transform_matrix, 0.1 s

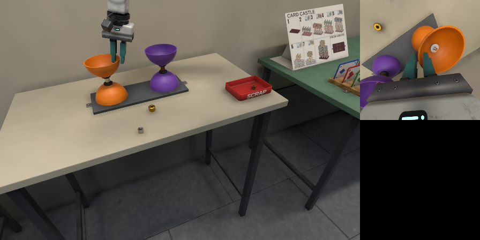R 799 279 170, 7 21 -98, 34 91 22, 19. Base. Camera 20 346 461, 74 -27 -61, -38 -93 -5
matrix: -0.936 0.343 0.073 0.799 0.351 0.913 0.208 0.279 0.004 0.221 -0.975 0.170; gripper: 0.019
base: 0.000 0.000 0.000

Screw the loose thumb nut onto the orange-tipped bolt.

matrix: -0.936 0.343 0.073 0.799 0.351 0.913 0.208 0.279 0.005 0.220 -0.975 0.170; gripper: 0.020
